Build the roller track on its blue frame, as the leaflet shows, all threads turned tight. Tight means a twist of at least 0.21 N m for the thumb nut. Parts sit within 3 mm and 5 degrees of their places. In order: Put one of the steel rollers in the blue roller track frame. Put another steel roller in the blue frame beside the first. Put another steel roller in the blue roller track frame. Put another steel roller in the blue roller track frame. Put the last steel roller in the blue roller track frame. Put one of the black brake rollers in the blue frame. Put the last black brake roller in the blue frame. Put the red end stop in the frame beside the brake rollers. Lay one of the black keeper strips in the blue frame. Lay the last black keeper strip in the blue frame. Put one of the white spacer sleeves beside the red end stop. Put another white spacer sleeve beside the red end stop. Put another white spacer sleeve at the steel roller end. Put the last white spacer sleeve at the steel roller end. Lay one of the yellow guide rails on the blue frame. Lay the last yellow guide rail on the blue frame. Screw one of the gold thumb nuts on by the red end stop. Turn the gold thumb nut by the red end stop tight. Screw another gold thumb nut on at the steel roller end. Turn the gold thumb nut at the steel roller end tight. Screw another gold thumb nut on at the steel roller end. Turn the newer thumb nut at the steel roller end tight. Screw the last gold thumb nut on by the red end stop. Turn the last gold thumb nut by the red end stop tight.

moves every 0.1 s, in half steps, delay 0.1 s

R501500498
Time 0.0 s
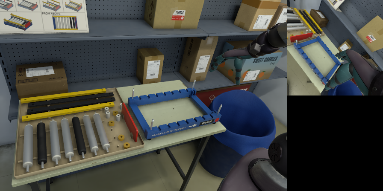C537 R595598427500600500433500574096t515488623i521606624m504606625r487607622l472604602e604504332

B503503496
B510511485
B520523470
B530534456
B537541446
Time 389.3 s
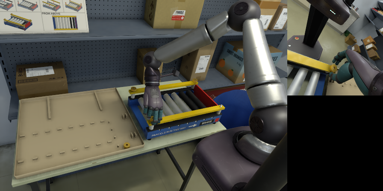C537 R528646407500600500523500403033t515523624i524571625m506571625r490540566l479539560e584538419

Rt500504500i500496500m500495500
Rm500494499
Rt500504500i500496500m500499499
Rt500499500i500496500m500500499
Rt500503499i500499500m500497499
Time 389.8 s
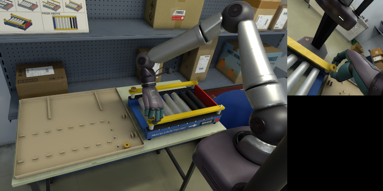C537 R527646407500600500540500408023t515528624i524566625m507565626r490540566l479539560e581539419

Rt500507498i499498499m500493498r500501498l500501498
R502500500500508500500t501510498i499496499r500500497l501500497
R502500500500546500500
R502500500500592500500r500500497l501500497
R504498501500628500500t500509498i499495499m499493498r500500497
R504498501500646500500t500510497i499495498l500500498e589452475
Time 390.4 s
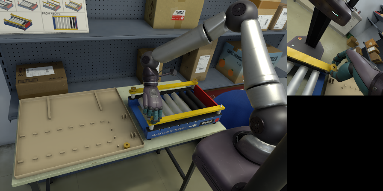C537 R527646407500600500515500401021t515529624i524565625m507565625r490540562l479539556e584538419

R504498501500654500500t501512496i499494498m499492497r500500497l500500498
R504498501500656500500t501513496l500500498
R504498501500658502500t501509498i500497499m500495498r500501497l500501498
R504498499500656502500l500501498
R504498499500656502500m500495498
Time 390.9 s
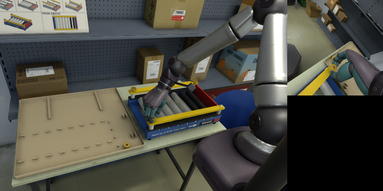C537 R528646407500600500424500435020t515529624i524564625m506564625r491540558l479540553e600528413

R504500499500656500500t501512497i499497499m500494498r499501499l500501499
R505500497500656500500t502514496i499496499l500501499e544506503
R505500497500656500500t503515496r499501499
R505498497500656500500r500501499l500501499
R503498496500656500500e425532539
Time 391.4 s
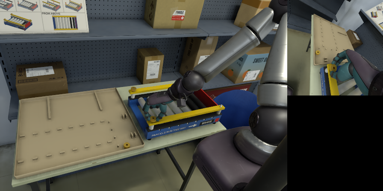C537 R528646407500600499406500533020t514529624i524564625m506563625r490542557l478541551e610525409

R501498496502656498500m500494498r500501499
R501500494502656498500e359534525
R499498496502656498500
R499498496502656498500
R497498495500656498500e375550509
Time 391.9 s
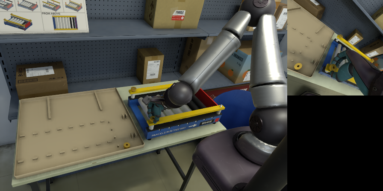C537 R528646407499600499480501598020t515529624i524564625m506563625r490543556l478542551e591531414

R497500495500656498500
R497500495500656498500
R496500497500656498500
R494500499498656498500
R496500499498656498500e478548525
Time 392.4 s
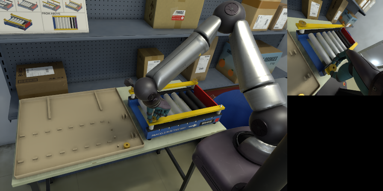C537 R528646406499600500574500567020t514529624i524564625m506563625r490543556l478542551e572540416

R496500501498656500500
R496500501500656500500
R497500504500656500500
R497500504500656500500
R497500504500658502500e579524540
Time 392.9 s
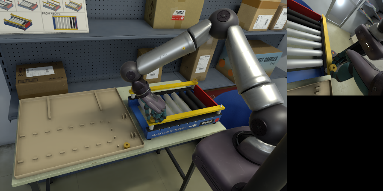C537 R528646406500600500598500481020t514529624i524564625m506563625r490543556l478542551e572546421

R499500506500650502500e605542552
R499500506500612502500e594544547
R499500506498568502500t504514496
hold
hold
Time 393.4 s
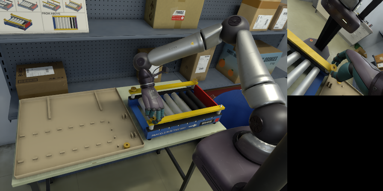C537 R528646407501600499548499412020t513529624i524564625m506564625r490543556l478542551e587552428

hold
hold
R500500502502498502500t504510497i499496499m500494498
R500500502502490502500t501503499i500499499m500498499
R500500500502454502500t500499500i500501500m500501500
R500500500502412502500t500497500i500503500m500503500
